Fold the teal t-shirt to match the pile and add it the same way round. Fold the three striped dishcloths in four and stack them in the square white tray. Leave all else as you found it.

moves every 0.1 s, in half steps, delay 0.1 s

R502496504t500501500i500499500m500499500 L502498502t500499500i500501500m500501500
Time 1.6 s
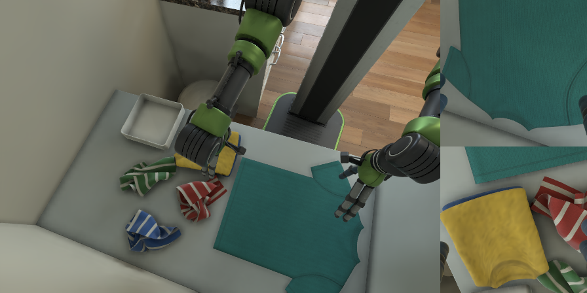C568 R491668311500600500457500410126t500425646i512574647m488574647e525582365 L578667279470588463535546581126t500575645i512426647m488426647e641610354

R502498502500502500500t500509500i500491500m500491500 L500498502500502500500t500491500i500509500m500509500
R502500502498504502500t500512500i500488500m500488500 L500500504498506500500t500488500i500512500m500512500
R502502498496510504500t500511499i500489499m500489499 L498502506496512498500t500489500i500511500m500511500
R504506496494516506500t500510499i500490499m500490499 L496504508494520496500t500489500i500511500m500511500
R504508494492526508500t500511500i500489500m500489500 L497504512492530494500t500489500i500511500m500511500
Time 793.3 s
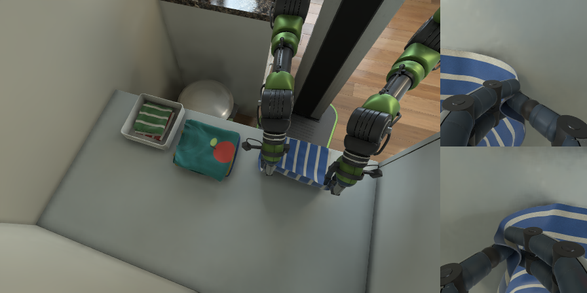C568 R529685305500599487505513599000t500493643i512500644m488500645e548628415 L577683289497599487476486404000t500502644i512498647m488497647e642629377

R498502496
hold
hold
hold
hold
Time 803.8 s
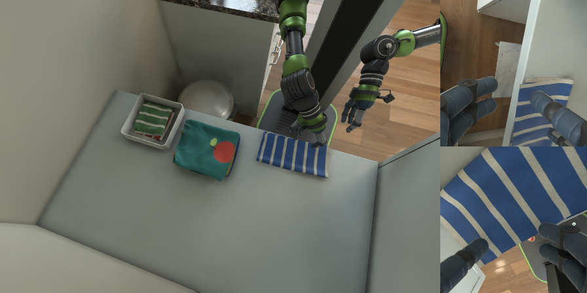C568 R567692330510599488430516569049t500466646i512533647m488533647e553631436 L602685342491592462479461410032t500525646i512476647m488476647e693621398

R536498470510474507500 L517480509
R538498470508474508500 L517480509506498498500
R540502470508474508500 L515480509506498500500
R544506467507474510500 L515482509508498500500
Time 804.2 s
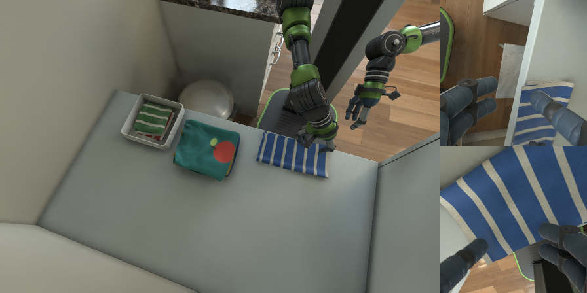C568 R572692325507600494420509560049t500466646i512533647m488533647e553630426 L605682344492593465479464409032t500525646i512476647m488476647e695620399

R548512465507474510500 L515480509
R550516465505474510500 L515480511506498498500
R548522467505474510500 L515478511506498498500
R542526469504474508500 L515478513506498498500
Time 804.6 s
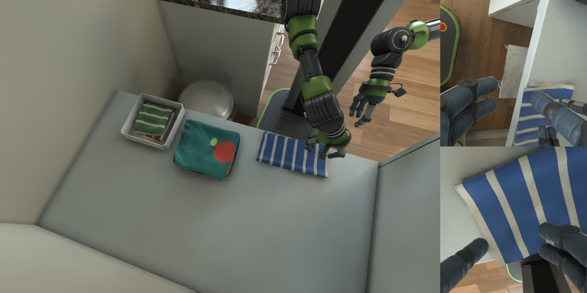C568 R579695320502600498412503548049t500466646i512533647m488533647e554629416 L607679345493595468480467408032t500525646i512476647m488476647e697619401

R531530478504476508500 L515478511506498498500
R521530487504478506500 L513482511506498500500
R512530495 L510486507
R504528500500492502500 L506490506504498500500
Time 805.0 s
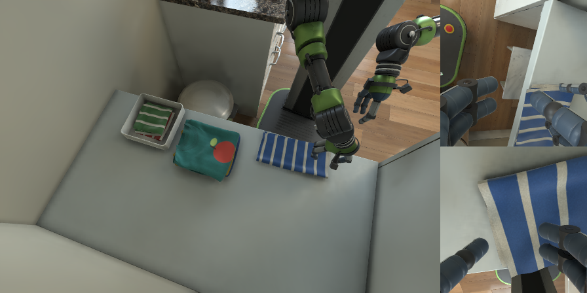C568 R584699316498600501407498537049t500466646i512533647m488533647e557626407 L609676346494596471481471406032t500525646i512476647m488476647e699618401

R500522502
R500516502 L500496504
hold
hold
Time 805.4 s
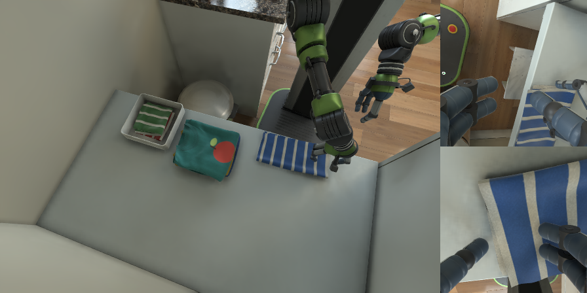C568 R585703316497600501406497535049t500466646i512533647m488533647e557625404 L610675347494596473482472406032t500525646i512476647m488476647e699617402

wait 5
R498498504
L498500504
hold
hold
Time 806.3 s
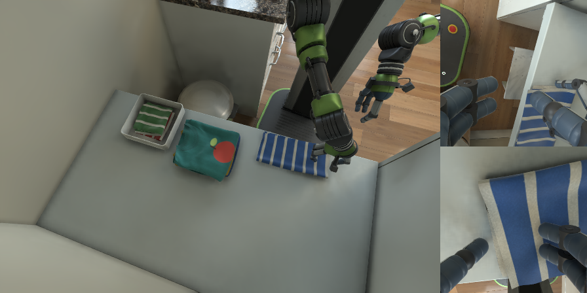C568 R585703316497600501406497535049t500466646i512533647m488533647e557625404 L610675347494596473482472406032t500525646i512476647m488476647e699617402

hold
R498504502
R498510502
R498514502
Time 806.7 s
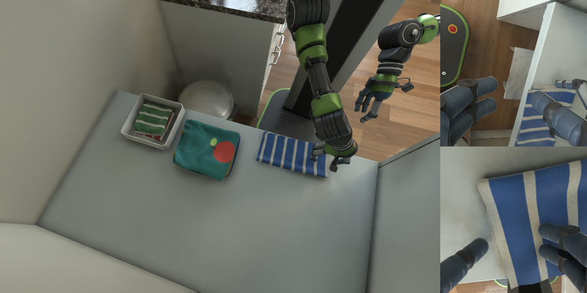C568 R584703316497600501406497535049t500466646i512533647m488533647e557625404 L610676347494596473482472406032t500525646i512476647m488476647e699617402

R500514502
hold
Rt500501500i500499500m500499500
R496506504t500504499i500496499m500496499
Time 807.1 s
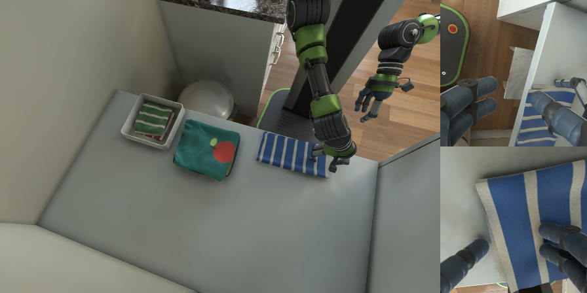C568 R584705316498600501406497535049t500467645i512533647m488533647e557625404 L610675347494596473482472406032t500525646i512476647m488476647e699617402

Rt500509499i500493499m500493499
R494506504502500502500t500517496i500487497m500487497
R492506506t500518495i500486497m500486497
R492504506t500520493i500483496m500483496
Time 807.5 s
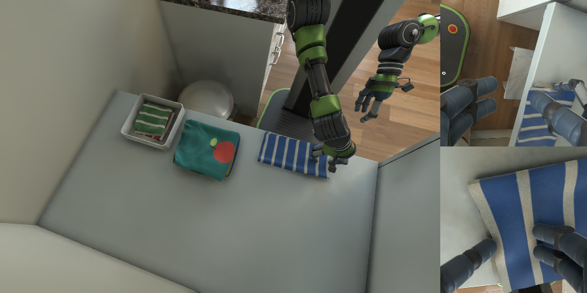C568 R584705316497600501406497535028t500478643i512524645m488524645e557625404 L610676347494596473482472406032t500525646i512476647m488476647e699617402

R492502504500500502500t500510498i500490499m500490499
R494500504t500501502i500496501m500496501 L500498502
R494500504i500500502
R494500504t500494503i500503502m500503502
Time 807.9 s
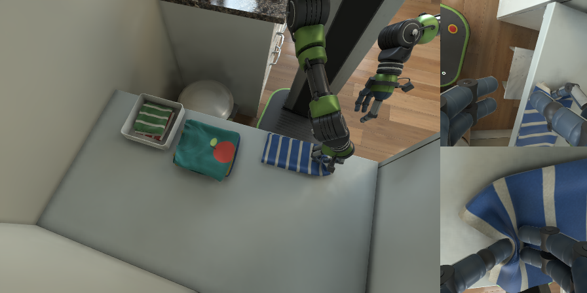C568 R583705316496600502406496535006t500489641i512513643m488513643e557625404 L610675347494596473482472406032t500525646i512476647m488476647e699617402

R492500504t500492503i500506502m500506502
R492502506500500502500t500490504i500509503m500508503
R492502506t500493503i500506503m500506503
R492504506t500494503i500505502m500505502
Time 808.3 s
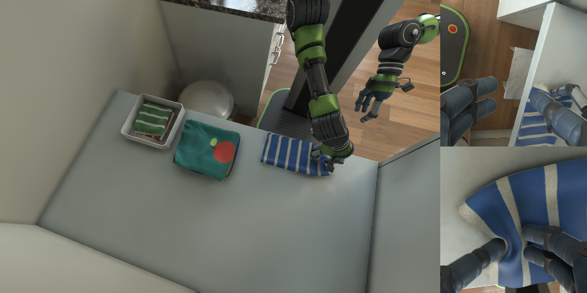C568 R582705317496600501406496535017t500483644i512518646m488517645e557625404 L610675347494596473482472406032t500525646i512476647m488476647e699617402

Rt500496502i500502501m500502501
R492506506502500502500t500504499i500496499m500496499
R492506506t500511496i500490497m500490497
R490506507502500504500t500520491i500484494m500484494
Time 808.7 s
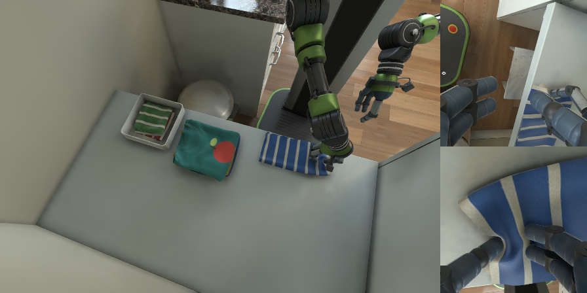C568 R582705317495600501406495535017t500483644i512518646m488517646e557625405 L610675347494596473482472406032t500525646i512476647m488476647e699617402

R492504506t500523488i500481492m500481492
Rt500518491i500484494m500484494
R494500504500500504500t500517491i500485494m500485494
R494502504t500518490i500484493m500484493
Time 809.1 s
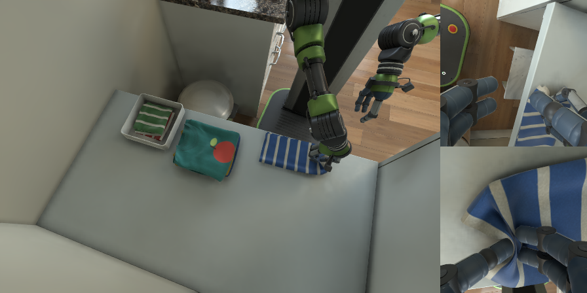C568 R580705318494600502406494534001t500492641i512510644m488510644e557625405 L610675347494596473482472406032t500525646i512476647m488476647e699617402

R492504504502500506500t500519490i500483493m500484493
R492504504502500506500m500484493
R492504504502500508500
Rt500520489
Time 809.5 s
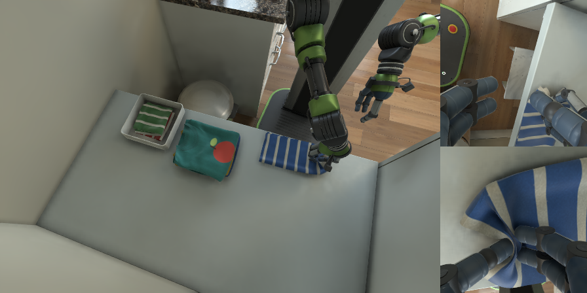C568 R579705318491600503407491534000t500492641i512509644m488509644e557625405 L610675347494596473482472406032t500525646i512476647m488476647e699617402

hold
hold
R496502504
R496498506
R496492506i500483492
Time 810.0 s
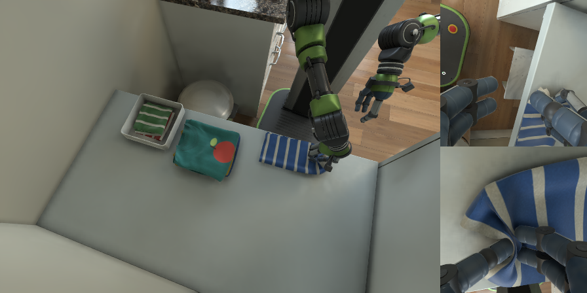C568 R579705318489599504407488534000t500492641i512509644m488509644e557625404 L610675347494596473482472406032t500525646i512476647m488476647e699617402

R494482506
R492474504m500483492
R488466505
R486464505
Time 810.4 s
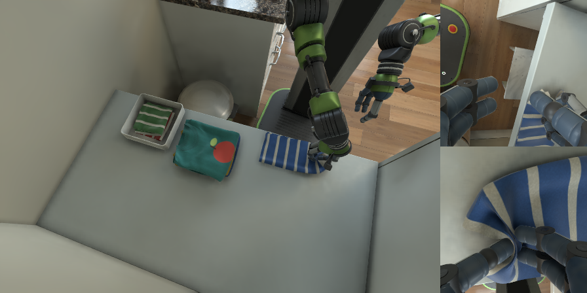C568 R578703318489599504407488534000t500492641i512510644m488509644e557626406 L610675347494596473482472406032t500525646i512476647m488476647e699617402

R488472507
hold
hold
hold
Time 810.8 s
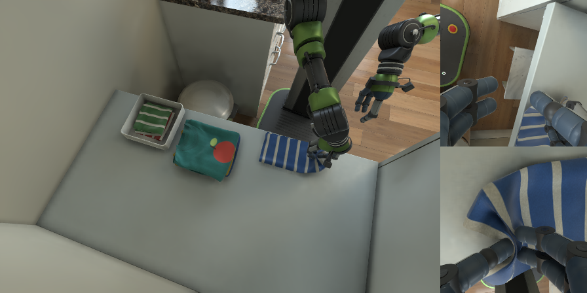C568 R576699319489599504407488534000t500492641i512510644m488509644e556626407 L610675347494596473482472406032t500525646i512476647m488476647e699617402

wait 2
R500496502500500498500
R498496502500500496500
R498494502498500492500
R496492502495500490500
R494490504495498488500
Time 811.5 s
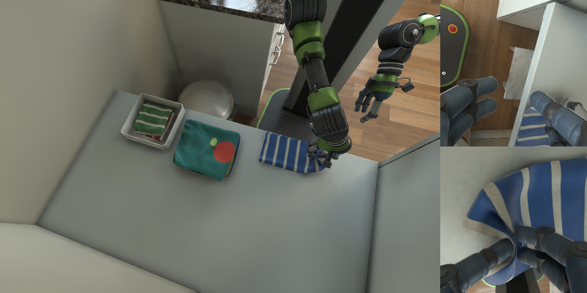C568 R576699319491599504407490534000t500492641i512510644m488509644e556626407 L610675347494596473482472406032t500525646i512476647m488476647e699617402

R492488504495498486500
R490488505495498484500
R490488505493498484500
R488488507493498484500
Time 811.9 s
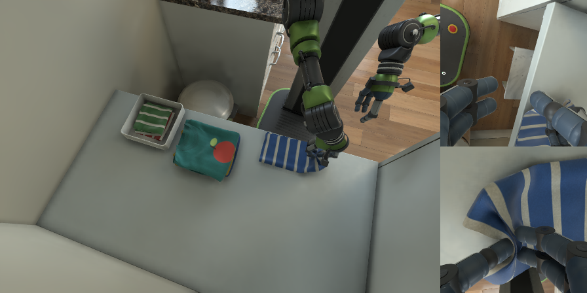C568 R576697319497600501406497534000t500492641i512510644m488509644e555627409 L610675347494596473482472406032t500525646i512476647m488476647e699617402

R486488507493498484500
R484488507495498484500
R482488507495498482500
R482490509495498482500
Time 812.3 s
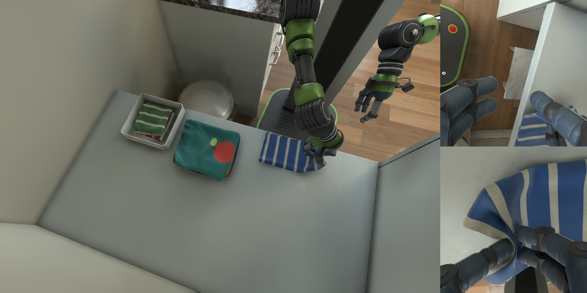C568 R574696320506600498406506533000t500492641i512509644m488509644e553628412 L610675347494596473482472406032t500525646i512476647m488476647e699617402

R480490509495498482500
R480488507493498484500
R478488507493498484500
R478488507495498486500
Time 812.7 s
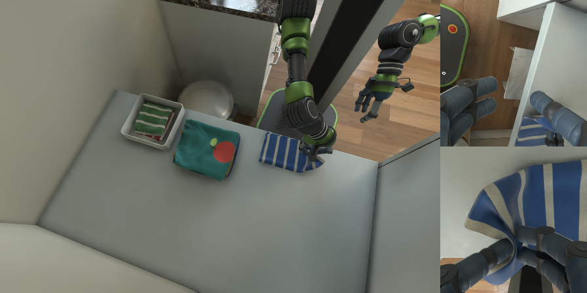C568 R571694320515599495406516531000t500492641i512509644m488509644e551628414 L610675347494596473482472406032t500525646i512476647m488476647e699617402

R475488509495498486500
R471488510495496488500
R465488512497496488500
R461488512497496488500
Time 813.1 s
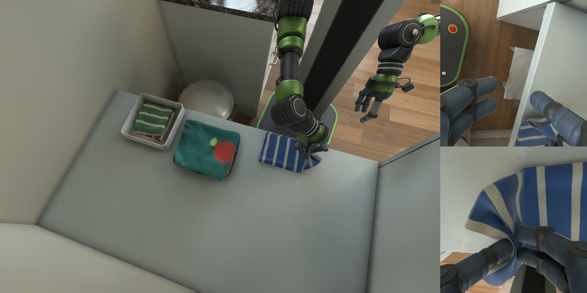C568 R568692321522597493408524530000t500492641i512509644m488509644e550628415 L610675347494596473482472406032t500525646i512476647m488476647e699617402

R459488512497496488500
R461490512497496488500
R461494512495496490500
R463498512495498488500
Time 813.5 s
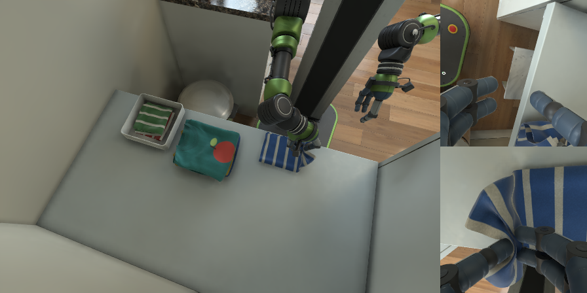C568 R562691323529595492409530527000t500492641i512509644m488509644e548628416 L610675347494596473482472406032t500525646i512476647m488476647e699617402

R463502512495496488500
R463506512497496488500
R463508512497496488500
R463512510497496488500
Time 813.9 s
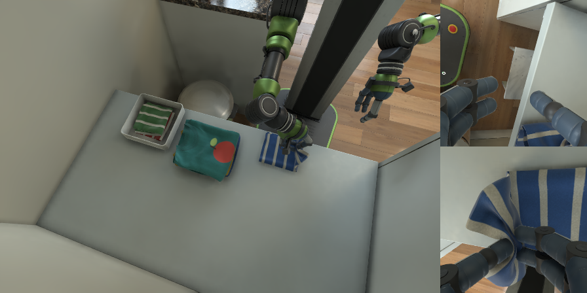C568 R556691324535593490410536525000t500492642i512509644m488509644e546628415 L610675347494596473482472406032t500525646i512476647m488476647e699617402

R465514510497496488500
R465516510497496486500
R467518510497498486500
R469518510497498486500
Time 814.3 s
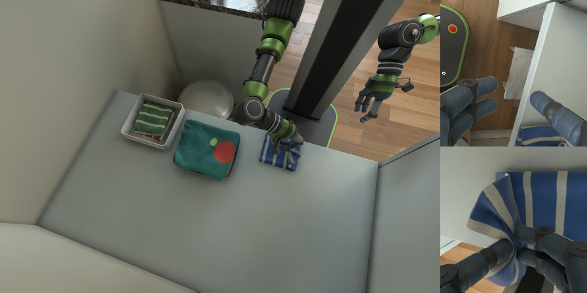C568 R551693326541591490412542523000t500492642i512509644m488508644e543627413 L610675347494596473482472406032t500525646i512476647m488476647e699617402

R470520508497498488500
R474522507497498488500
R478520505495498490500
R484516507498498492500
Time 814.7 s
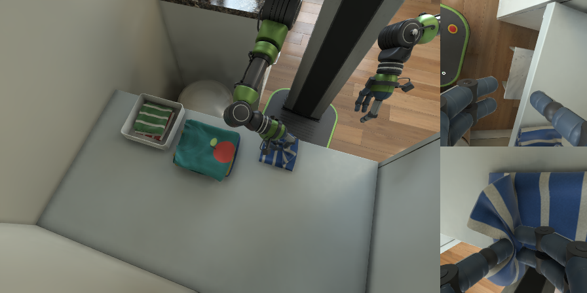C568 R546696327548587489415549521000t500492642i512509644m488508644e540626410 L610675347494596473482472406032t500525646i512476647m488476647e699617402

R488512507498498494500
R492508504
hold
hold
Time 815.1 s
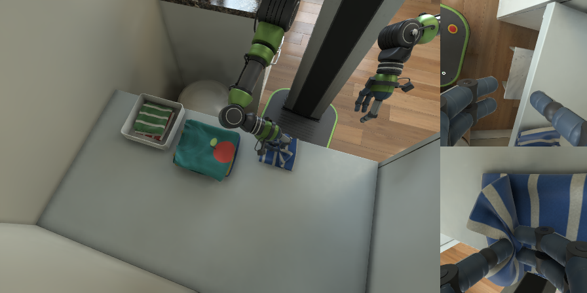C568 R544698327551585488417553519000t500492642i512509644m488508644e537625407 L610675347494596473482472406032t500525646i512476647m488476647e699617402

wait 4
R502498500
hold
hold
R498500502t500518490i500485493m500486493
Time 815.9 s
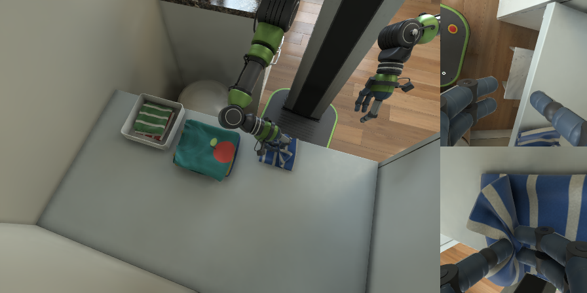C568 R544699327551585488417553519000t500492642i512509644m488508644e537625407 L610675347494596473482472406032t500525646i512476647m488476647e699617402

R494502504500500504500t500507497i500495498m500495498
R492504504500500506500t500494503i500505502m500506502
R492502504502500508500t500489504i500510503m500511503
R494502504502500508500t500486503i500512502m500513502
R494500504503500510500t500491502i500507501m500507501
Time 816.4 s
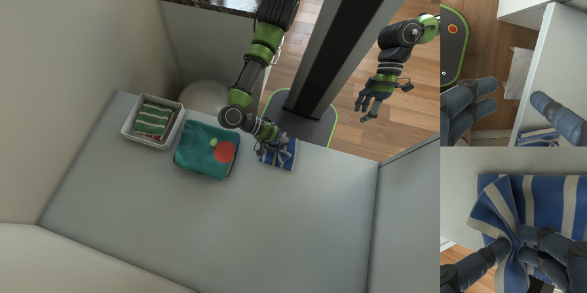C568 R543699328549586488416551520009t500487644i512513646m488513645e537625407 L610675347494596473482472406032t500525646i512476647m488476647e699617402

R494500504503502510500t500494500i500506500m500505500
R492500504503504510500t500496500i500504500m500504500
R490498507503506510500m500503500
R486498507501506510500t500499500
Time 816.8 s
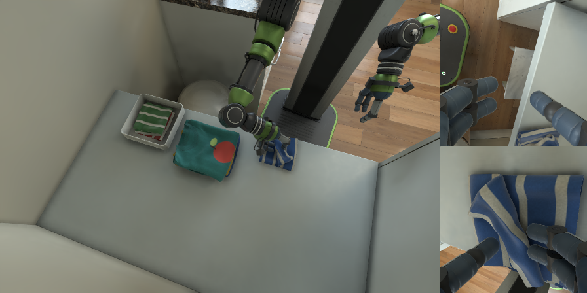C568 R542700328545589489414546521028t500476645i512522647m488522646e538625409 L610675347494596473482472406032t500525646i512476647m488476647e699617402

R480500509500506508500
R475502513500508508500
R469502514502508506500
R467502516502512506500i500499500
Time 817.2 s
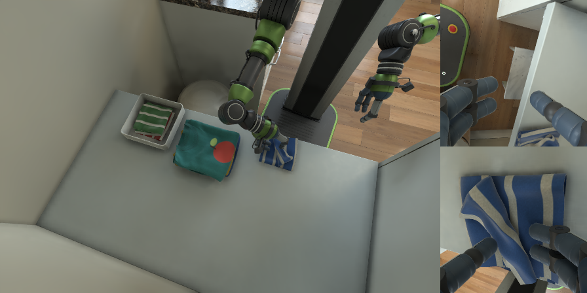C568 R539700329540591489413542524031t500475645i512524647m488523646e539626411 L610675347494596473482472406032t500525646i512476647m488476647e699617402

R465500516502514506500t500504499i500497499m500497499
R467500518502516506500t500503500i500497500m500498500
R469498518502518506500t500506498i500495499m500495499
R473498516502520506500t500502500i500498500m500498500
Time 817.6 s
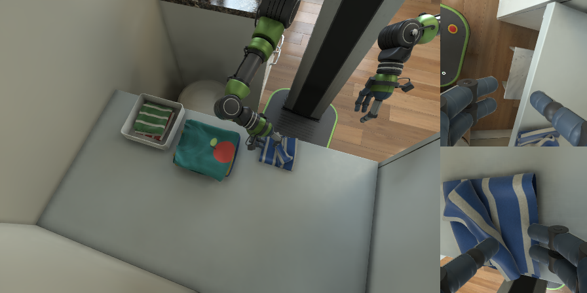C568 R534700331537592487413539531027t500478645i512522646m488522646e539627414 L610675347494596473482472406032t500525646i512476647m488476647e699617402

R477498513502520508500t500504499i500497499m500497499
R481500511502518506500t500511497i500492498m500492498
R488500509502514506500t500501500i500498500m500499500
Rt500506498i500494499m500495499
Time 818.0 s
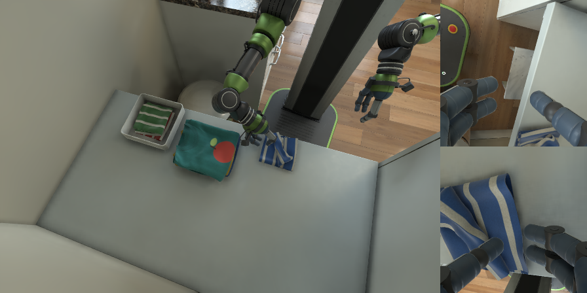C568 R529700333532594485416535540016t500484644i512517645m488517645e541628418 L610675347494596473482472406032t500525646i512476647m488476647e699617402

Rt500493503i500504502m500504502
R500498502
Rt500494502
hold
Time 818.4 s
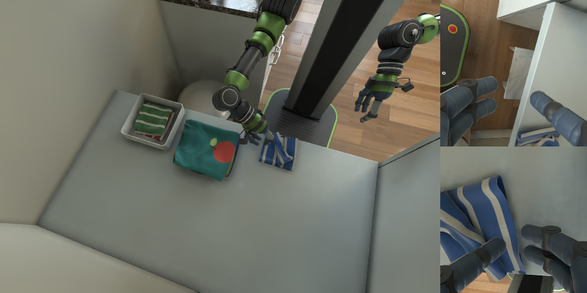C568 R529700334530594485417534543018t500482645i512517646m488518646e542629419 L610675347494596473482472406032t500525646i512476647m488476647e699617402

Rt500496500i500504500m500504500
R502492500500498502500t500496500i500505500m500504500
R506484500500496504500i500504500
R510470497502492508500
